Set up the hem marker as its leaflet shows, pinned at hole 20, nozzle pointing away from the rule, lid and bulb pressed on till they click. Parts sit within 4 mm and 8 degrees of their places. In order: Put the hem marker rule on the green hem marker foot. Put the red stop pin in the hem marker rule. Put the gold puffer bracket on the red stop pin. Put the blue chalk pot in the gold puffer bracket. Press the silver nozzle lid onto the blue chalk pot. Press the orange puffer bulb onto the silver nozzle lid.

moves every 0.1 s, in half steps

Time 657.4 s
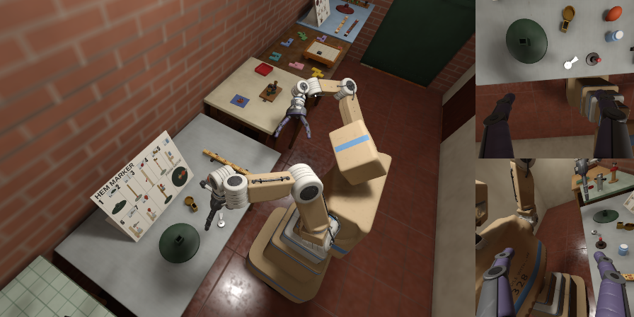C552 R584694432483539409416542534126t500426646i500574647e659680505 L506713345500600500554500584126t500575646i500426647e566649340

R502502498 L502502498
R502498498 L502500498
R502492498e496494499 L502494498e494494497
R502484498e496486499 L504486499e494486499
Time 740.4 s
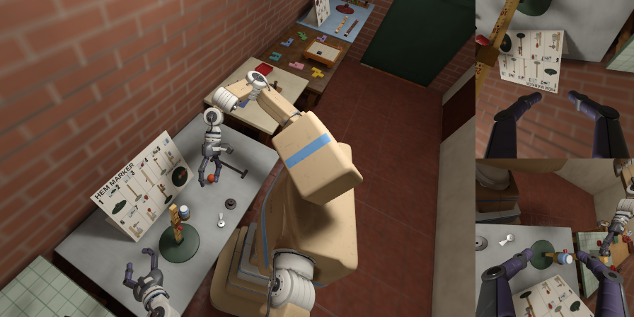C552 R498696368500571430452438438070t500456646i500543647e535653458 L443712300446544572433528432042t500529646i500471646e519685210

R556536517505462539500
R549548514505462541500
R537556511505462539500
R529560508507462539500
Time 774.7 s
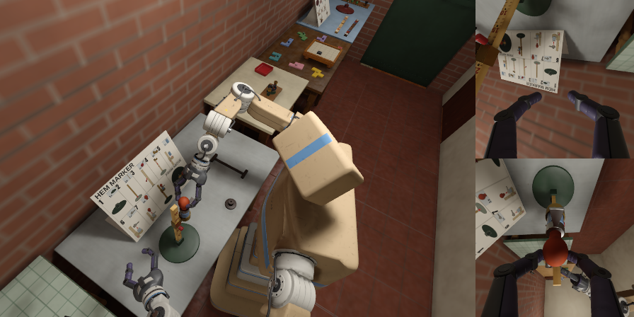C552 R474702348467578447582496443030t500477645i500524646e520651434 L443712300446544572433528432042t500529646i500471646e519685210

R504504501
R504504501
hold
hold
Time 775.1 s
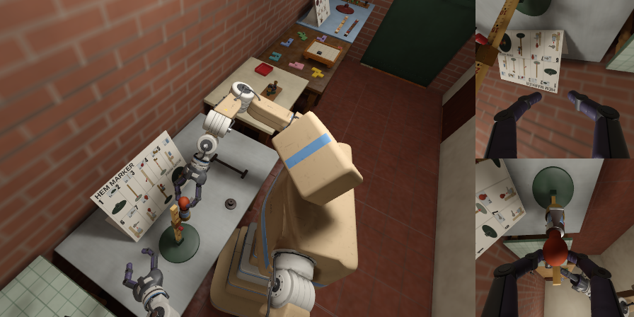C552 R474701348468579447582496443030t500477645i500524646e520650434 L443712300446545572433528432042t500529646i500471646e519685210

R504500502500500500500
hold
R502502500
hold
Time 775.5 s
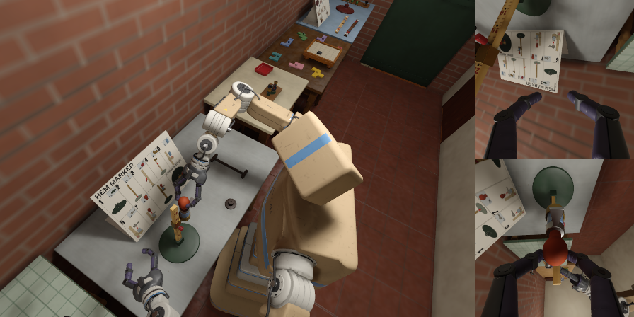C552 R474701348468579447582496443030t500477645i500524646e520650434 L443712300446544572433528432042t500529646i500471646e519685210

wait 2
Rt500525490i500462482
R504504501t500510497i500484495
R504506501t500499500i500501500
Rt500497500i500503500
Rt500496500i500504500
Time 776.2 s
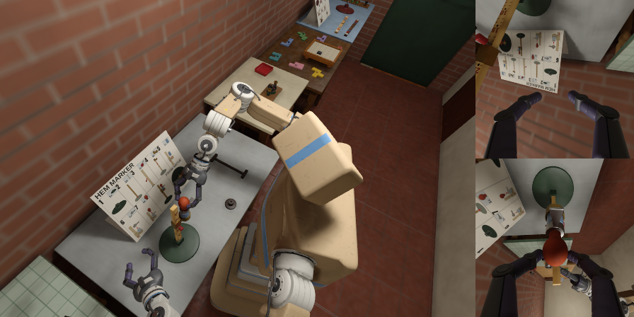C552 R474701348468579447582496443036t500474645i500527647e520650433 L443712300446544572433528432042t500529646i500471646e519685210

Rt500484500i500515500
Rt500480500i500519499
Rt500487501i500512500
R504502502t500497500i500504500
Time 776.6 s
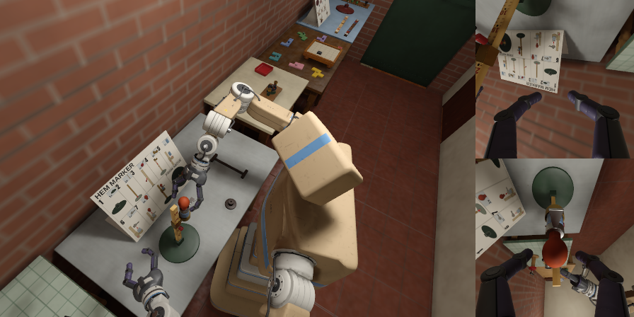C552 R474702348468579447582495443070t500456646i500542646e520650433 L443712300446544572433528432042t500529646i500471646e519685210

Rt500502500
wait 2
R504498502
R509488511
R513474522
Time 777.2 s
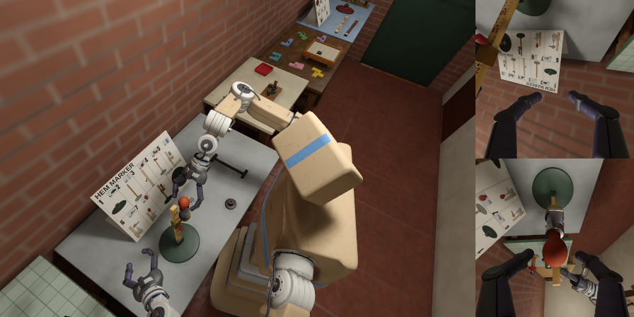C552 R475701349468579447582496443067t500458646i500542647e520650434 L443712300446544572433528432042t500529646i500471646e519685210

R517464540
R517464561
R509480588
R499502607
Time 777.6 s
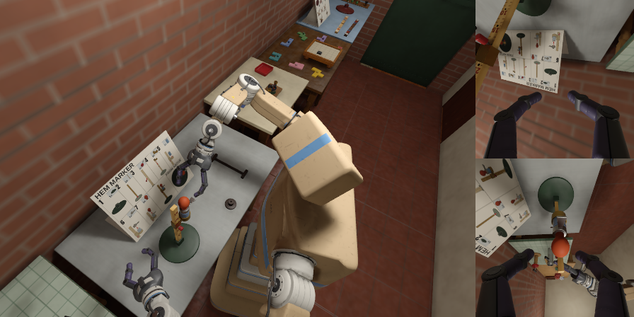C552 R477694361467578447582496443067t500458646i500542647e526647445 L443712300446544572433528432042t500529646i500471646e519685210

R491518618
R487526617
R487526603
R491524584
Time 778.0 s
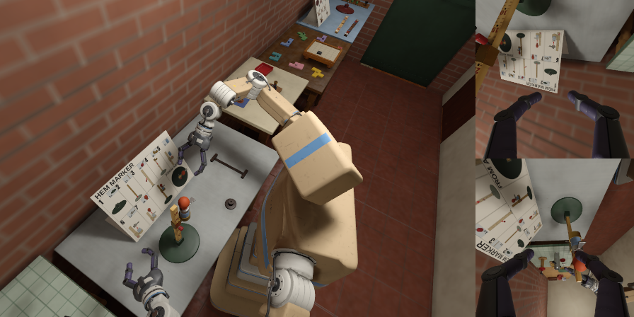C552 R474698385468578447582495443067t500458646i500542647e535653459 L443712300446545572433528432042t500529646i500471646e519685210

R494516560
R497512542
R497508524
R501504508
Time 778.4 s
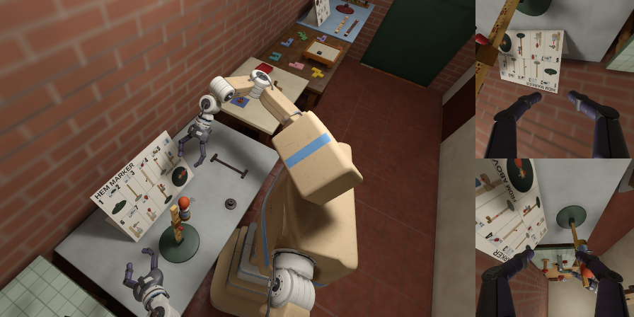C552 R473701395468578447582495443067t500458646i500542647e539655463 L443712300446545572433528432042t500529646i500471646e519685210

hold
hold
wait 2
R502502498
hold
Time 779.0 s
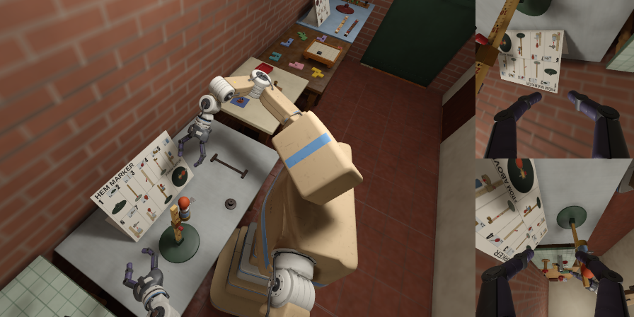C552 R472701395468579447582496443067t500458646i500542647e539655463 L443712300446545572433528432042t500529646i500471646e519685210

R502502498
hold
hold
hold
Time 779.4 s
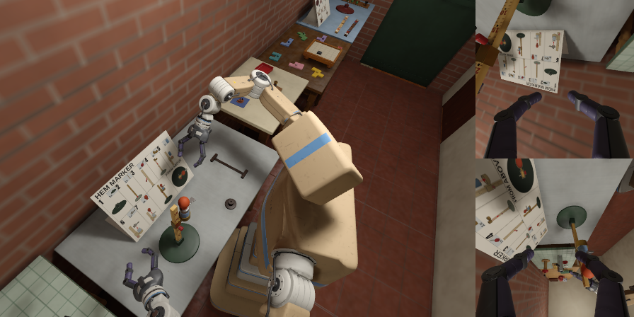C552 R472701395468579447582495443067t500458646i500542647e539655463 L443712300446545572433528432042t500529646i500471646e519685210

hold
hold
hold
